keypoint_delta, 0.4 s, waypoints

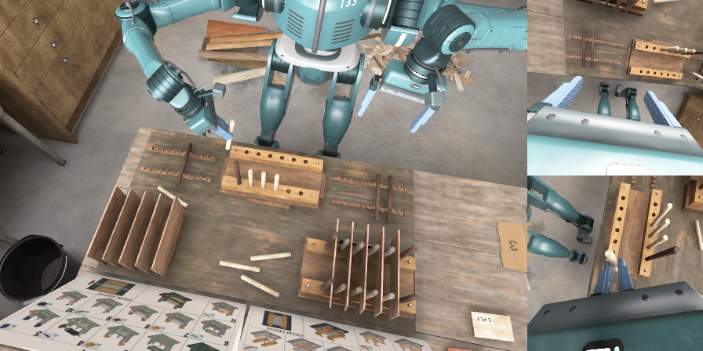R -95 713 475, 54 84 -3, 18 -15 -97, 11. L 270 587 429, -17 98 -14, -95 -13 27, 110. Base. Camera 874, 0 90 44, 100 0 0

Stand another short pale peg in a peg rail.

R547528493546464495534474514 L500500499
